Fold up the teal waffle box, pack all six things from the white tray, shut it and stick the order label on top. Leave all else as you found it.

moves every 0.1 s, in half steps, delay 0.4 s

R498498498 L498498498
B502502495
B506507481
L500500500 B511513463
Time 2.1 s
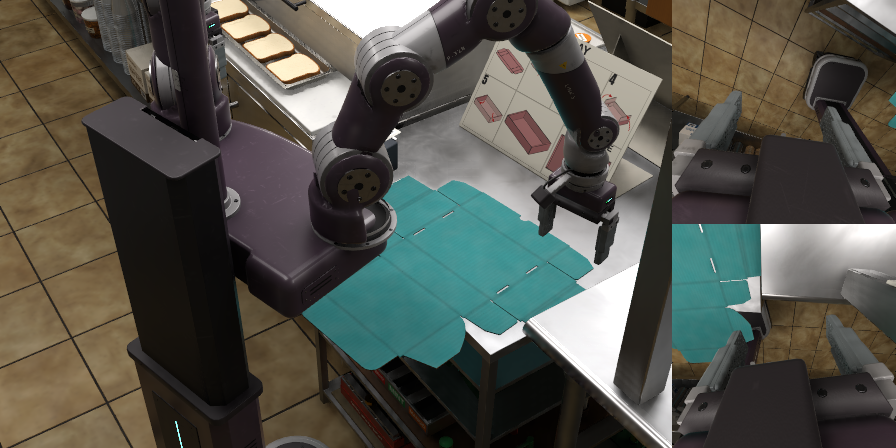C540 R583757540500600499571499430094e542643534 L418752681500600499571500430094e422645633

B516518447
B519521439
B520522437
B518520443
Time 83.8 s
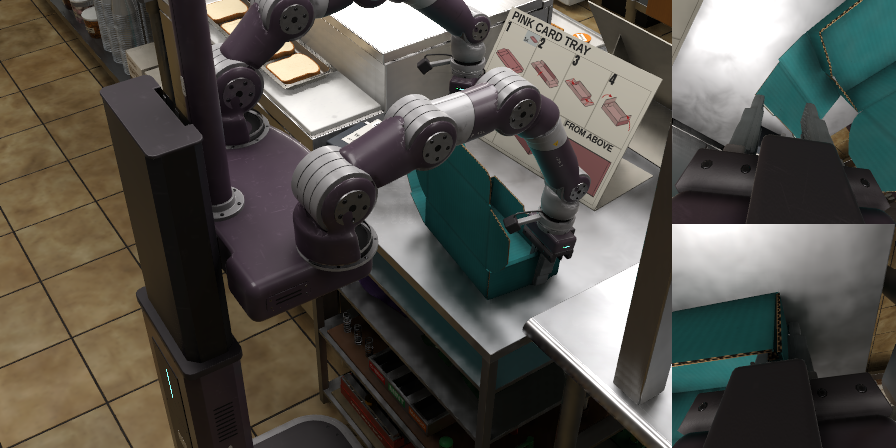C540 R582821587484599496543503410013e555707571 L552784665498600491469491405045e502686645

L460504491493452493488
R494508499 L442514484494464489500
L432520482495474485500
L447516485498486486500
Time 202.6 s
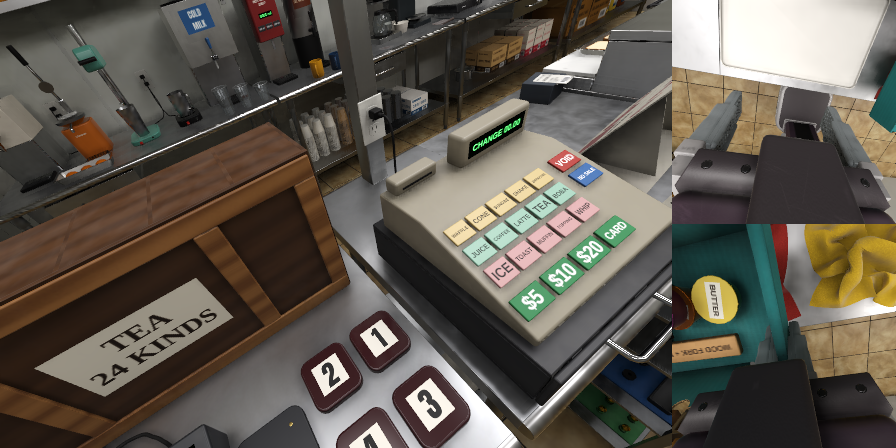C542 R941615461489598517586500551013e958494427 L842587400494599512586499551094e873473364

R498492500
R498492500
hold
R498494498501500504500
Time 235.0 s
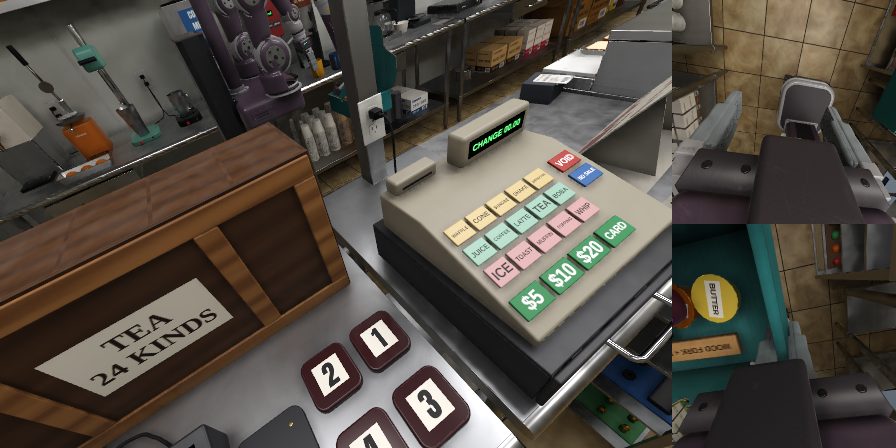C542 R517615541518598511549501413013e481494525 L458587642512599507549500413094e420473611

B551500500
B548501499
B545501499
B542500500
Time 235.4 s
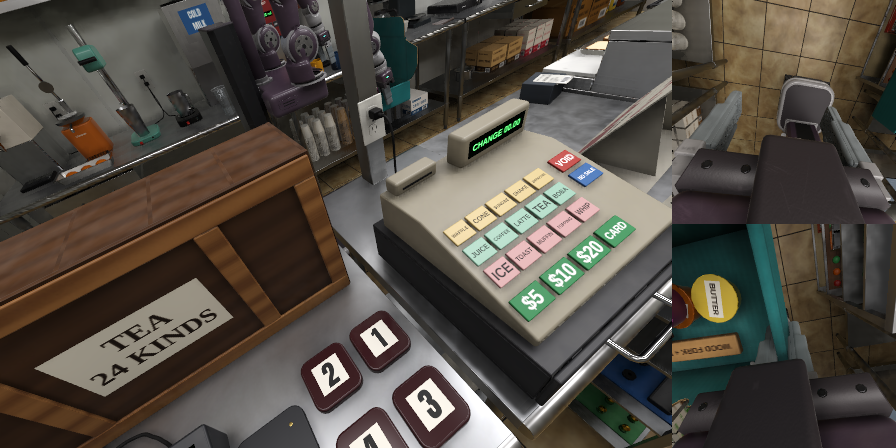C542 R538615553518598511549501413013e502494537 L478587654512599507549500413094e441473623

B539500500
B536500500
B533500500
B529500500
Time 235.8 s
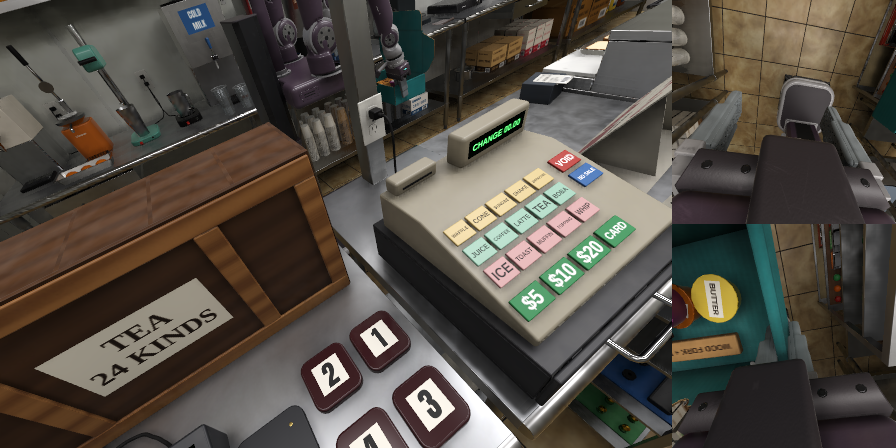C542 R554615563518598511549501413013e519494546 L495587664512599507549500413094e458473633

B525501500
B522501500
B518500500
B515500500
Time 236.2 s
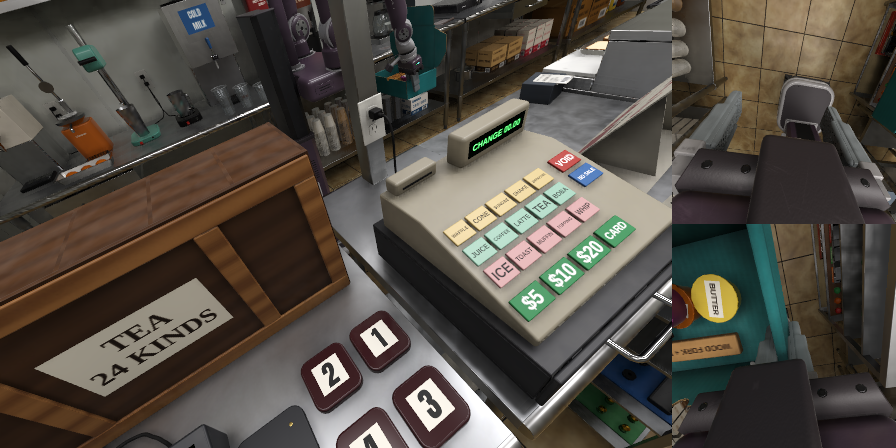C542 R567615570518598511549501413013e531494553 L508587671512599507549500413094e470473640

B511500500
B507500500
B503500500
B502501497
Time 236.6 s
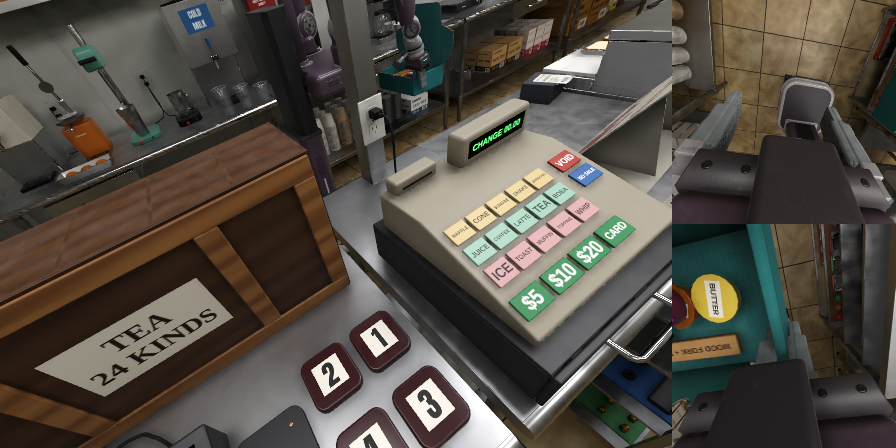C542 R574615574518598511549501413013e538494557 L514587675512599507549500413094e477473644

B503502491
B506504483
B510506474
B513508465
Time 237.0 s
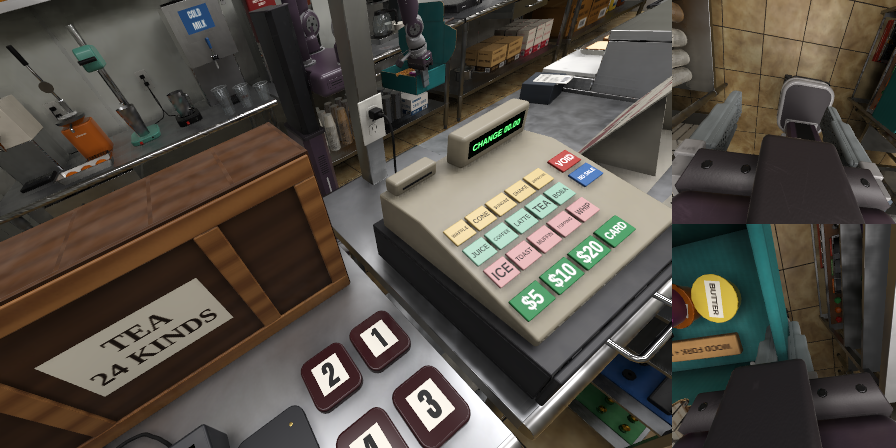C542 R575615575518598511549501413013e539494558 L516587676512599507549500413094e479473645

B516510458
B518512451
B521513444
B523515437
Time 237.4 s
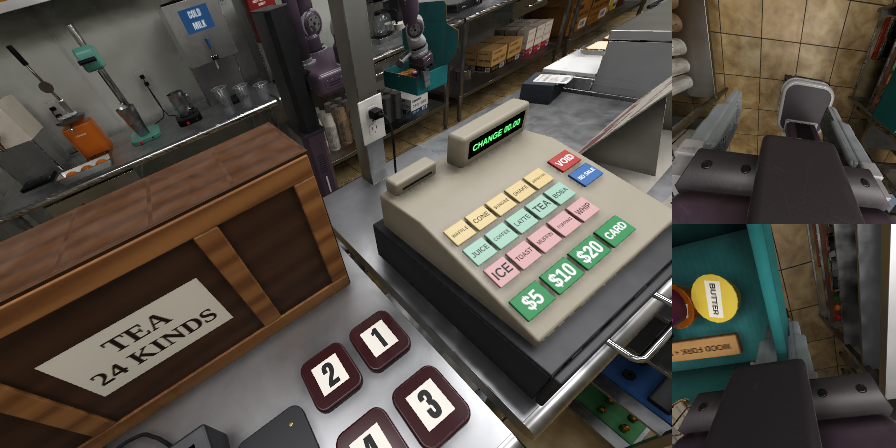C542 R577615570519598510542501409013e540494557 L525587676513599506542500409094e486473648

B526516431
B528517426
B529517422
B530518419
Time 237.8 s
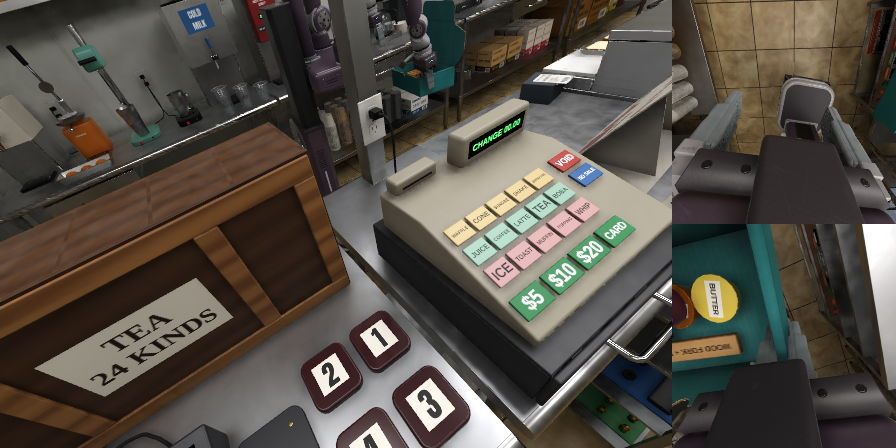C542 R579615563520598507530501405013e541494555 L542587675513599504529500404094e497473652

B531519417
B532519416
B533519415
B533519415
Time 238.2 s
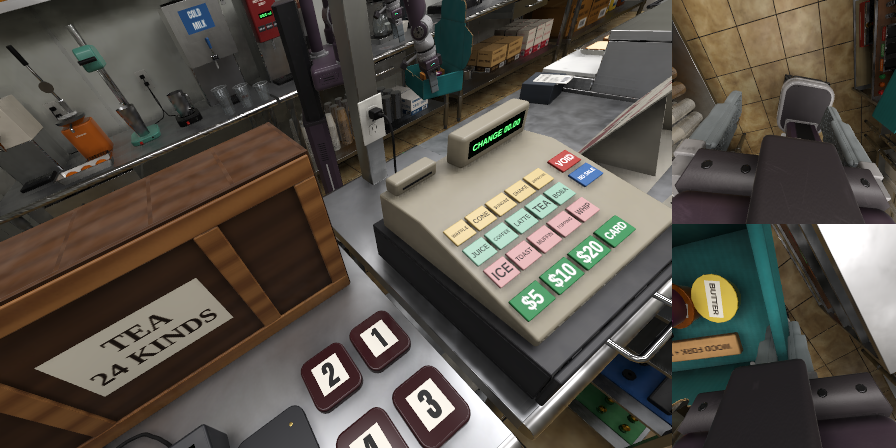C542 R580615550521598502505501400013e541494551 L573587667514599501505500400094e526473656

B532519416
B531518418
B530517421
B528517424
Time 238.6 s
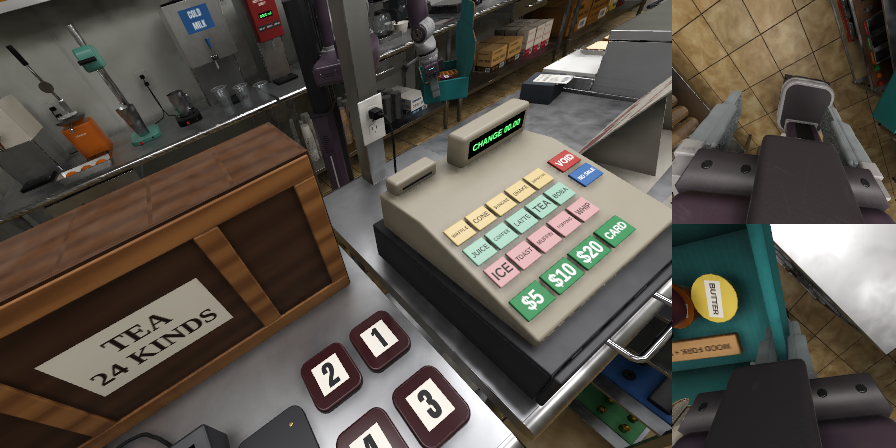C542 R579615538521598497483501401013e541494548 L597587654513599498483500401094e545473654

B526516429
B525515434
B522514441
B520513447
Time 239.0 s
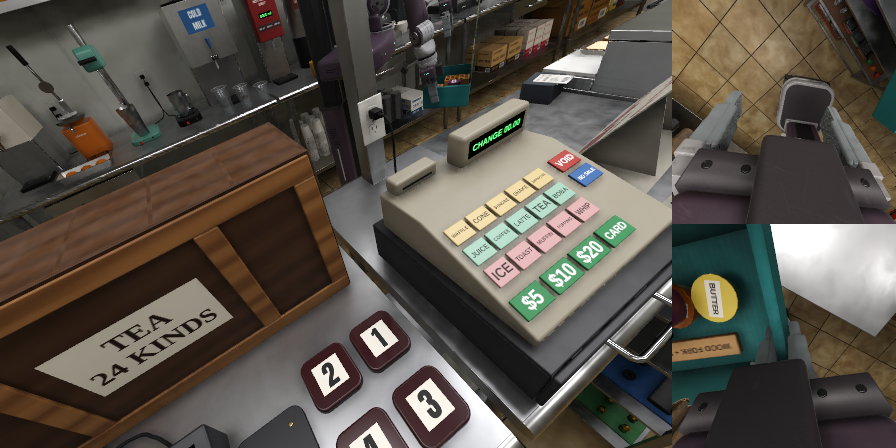C542 R574615524519598492458501409013e540494543 L621587631512599494458500409094e575473643

B517511454
B514509461
B511507469
B508505478
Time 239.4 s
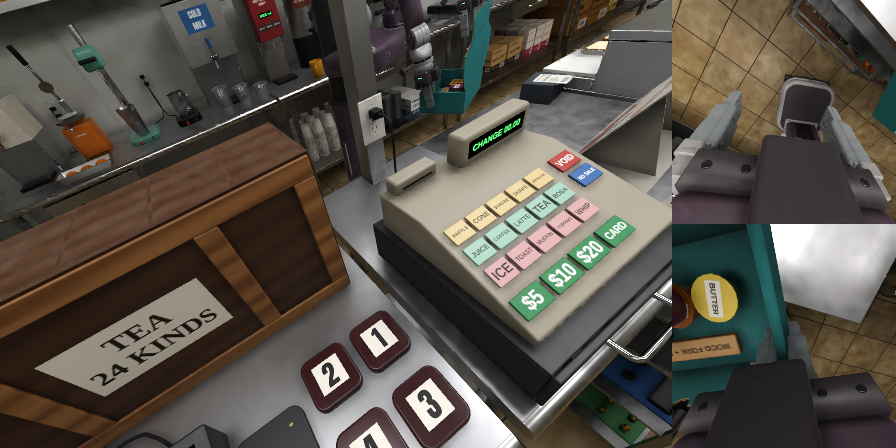C542 R568615516517598489442501418013e538494541 L634587613511599492442500418094e590473633

B505503487
hold
hold
R498496502 B500500500
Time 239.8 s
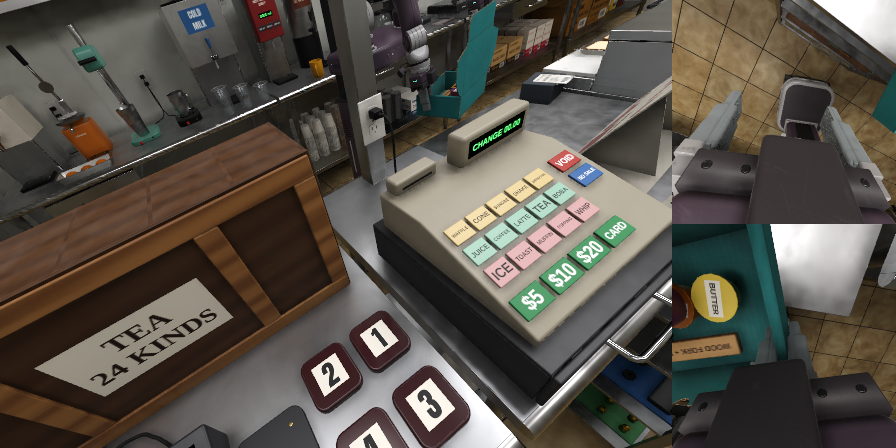C542 R564615512516598487435501424013e537494540 L639587602510599491435500424094e598473626

B501502496
R500496500 B504506486
B508512473
B512518459
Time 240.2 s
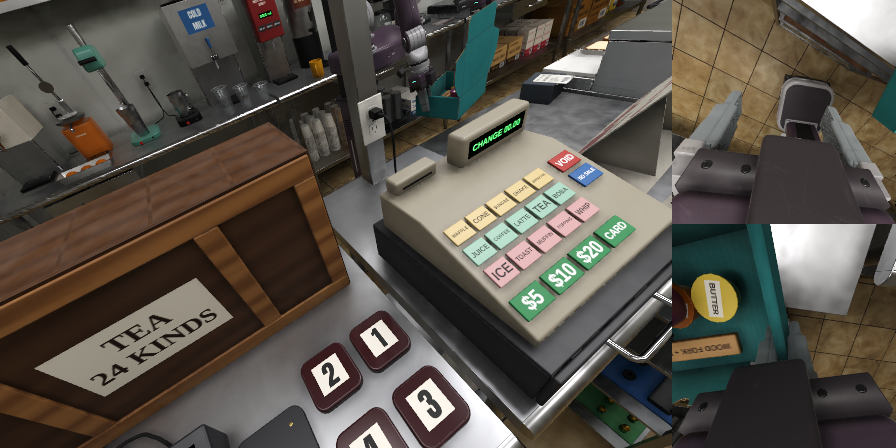C542 R564615511516598487434501425013e537494540 L640587601510599491434500425094e598473626

B516523447
B519528438
B522531430
B523532425
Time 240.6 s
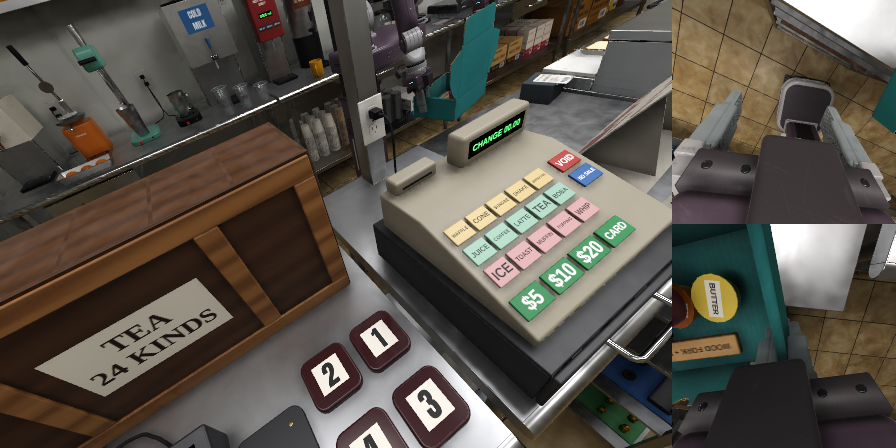C542 R561615510515598486429501430013e536495541 L643586594510599490429500430094e604473622

B524533423
B523533424
B522531428
B520528434
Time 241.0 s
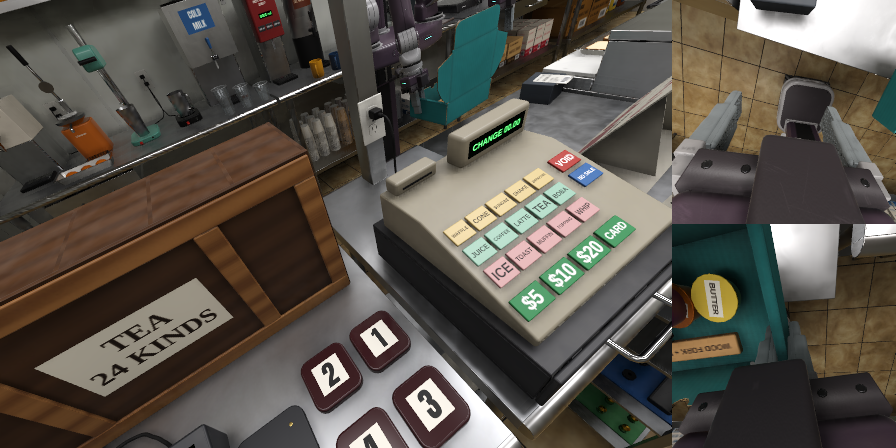C542 R556615510513598483418501443013e537495543 L652587579508599489418500443094e616473614

B518525443
B514521453
B510515466
B506509480
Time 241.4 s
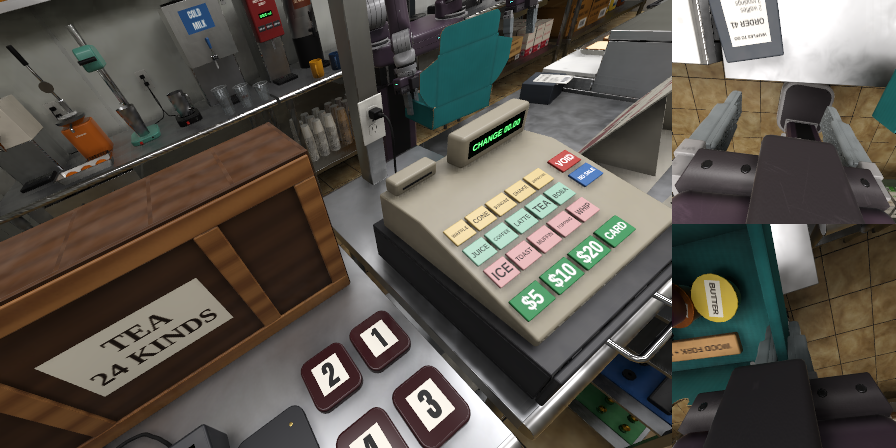C542 R549615510508598481407501464013e538495548 L658587554505599487407500464094e633473595

hold
hold
hold
hold
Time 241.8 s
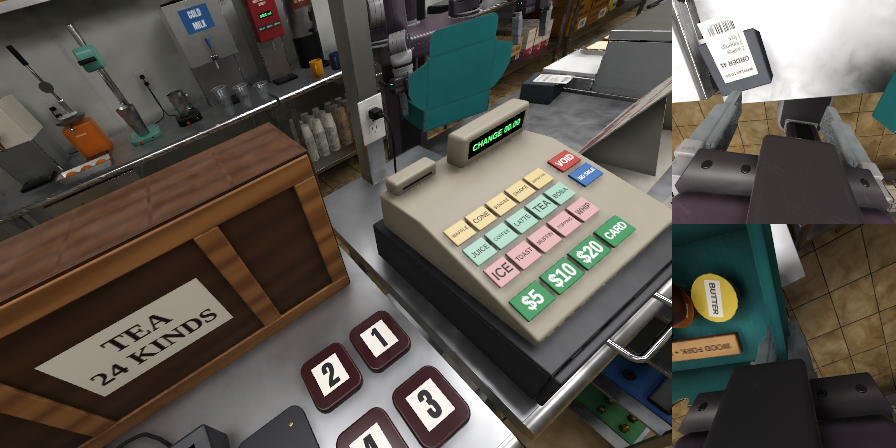C542 R546615511506598480403501474013e539495550 L659587543503599487403500475094e638473587

hold
R511496473
R519496448
R524496432
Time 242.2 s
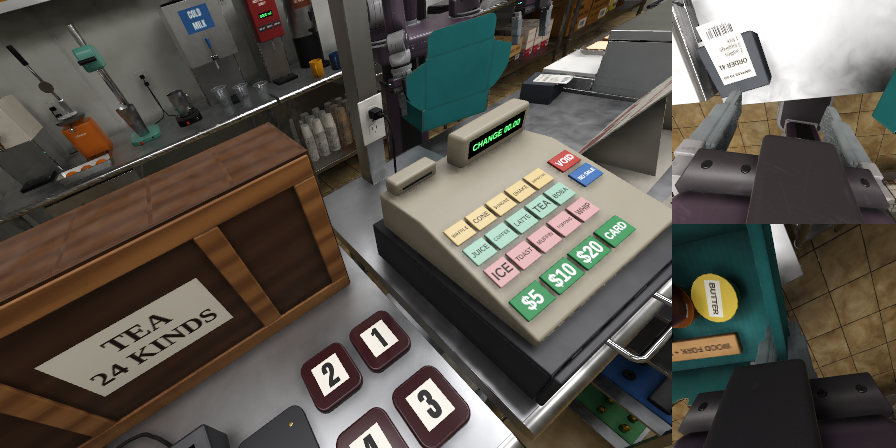C542 R545615511506598480403501474013e539495550 L659587543504599487403500475094e638473586

R526494432497498496500
R531494435
R538496442
R550502450
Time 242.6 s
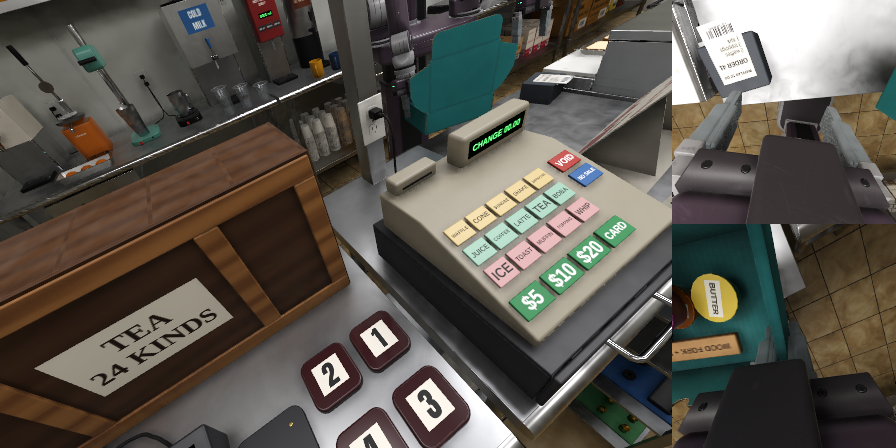C542 R548616502506598481403501475013e541495540 L659587543503599487403500475094e638473586

R557506455
R561510466
R565514478499498496500
R566520494e548524483 Le500502498
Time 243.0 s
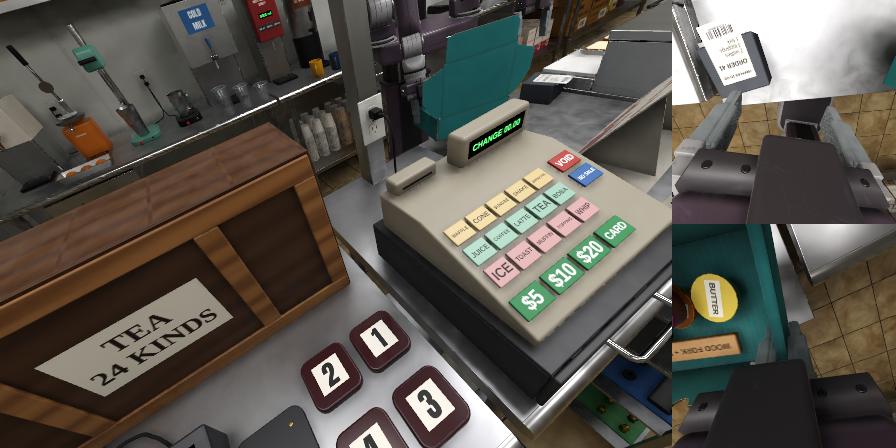C542 R555617490506598480403500474013e546497531 L659587543504599487403500475094e638473587

R567526508e549526491
R561532513e544534496
R555538512
R541542513
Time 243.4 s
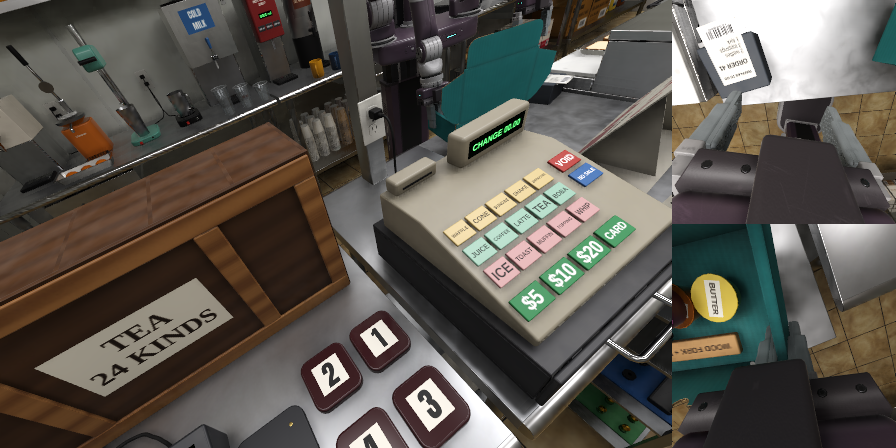C542 R567621485506598480404500474013e555502526 L659587543503599487403500475094e638473587

R527544513
R515534514
R508520511
R504514509
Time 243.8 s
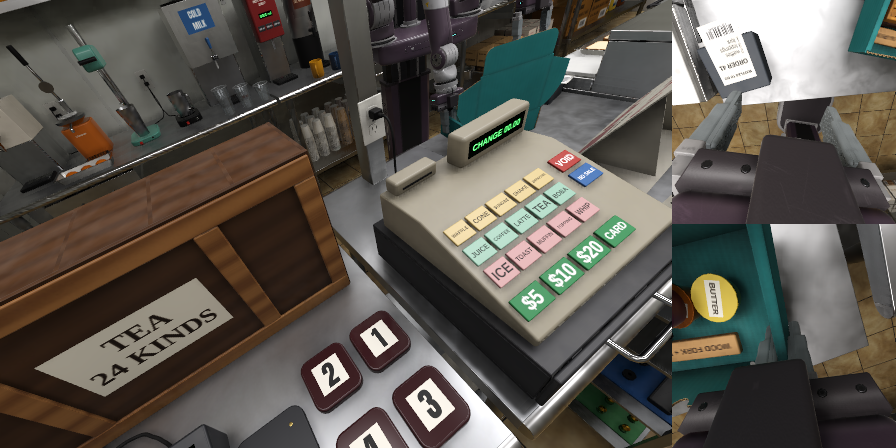C542 R577630486505598480404500474013e562511525 L659587543503599487403500475094e638473587

R501512508
hold
R501502504500500500515
R501500504500500500504
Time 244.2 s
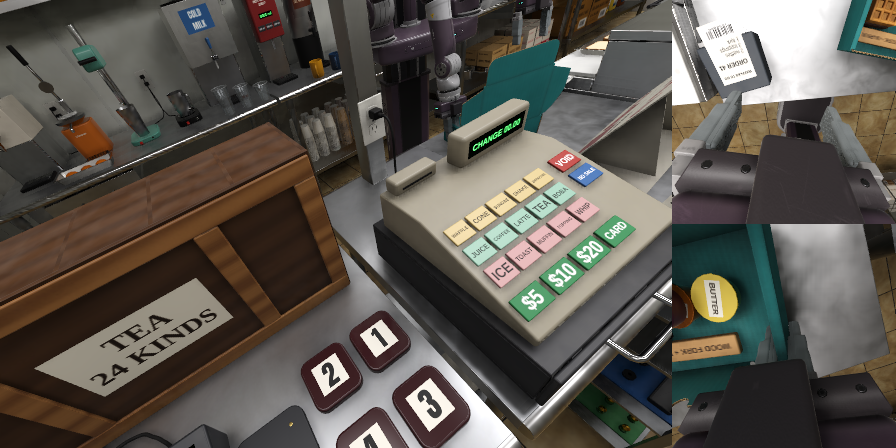C542 R579636487506598480404500473013e563516525 L659587543503599487403500475094e638473587

R499498506500500500500
R499498504
R500498502500500500513
R498500502
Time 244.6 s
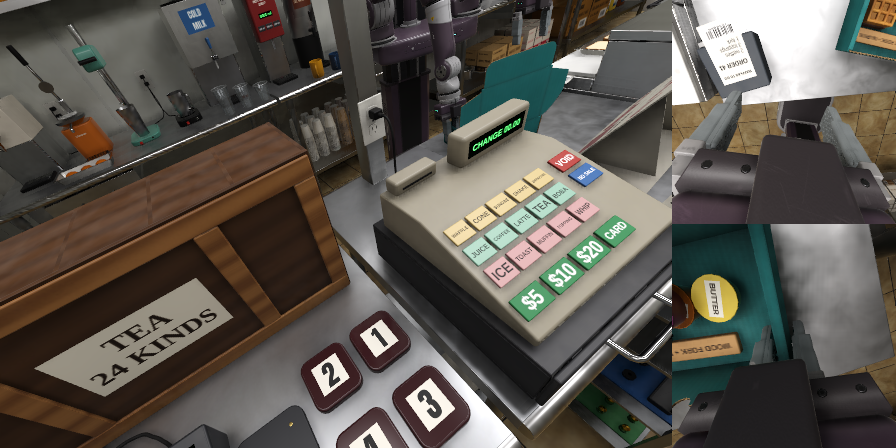C542 R579637487506598480404500473028e564517525 L659587543503599487403500475094e638473587

hold
hold
R498490502
R500452502
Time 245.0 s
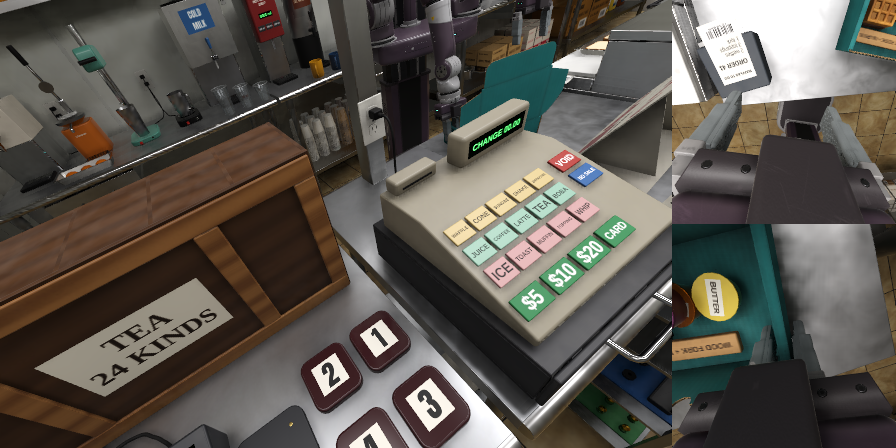C542 R579637487506598480404500473030e564517525 L659587543503599487403500475094e638473587

R500414502
R500408502
R498428502e492440514 Le500502500
R498460500
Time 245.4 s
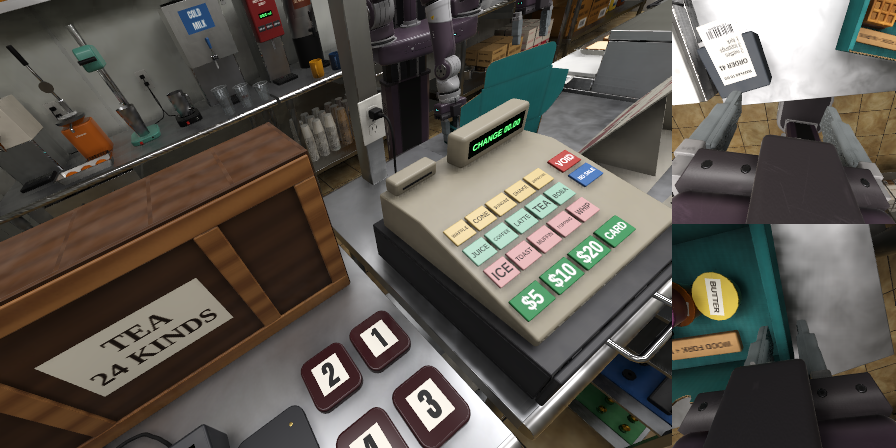C542 R579635487506598480404500473030e564517525 L659587543503599487403500475094e638473587

R498486500
hold
R500498502
R498494509 L508492488495502495497
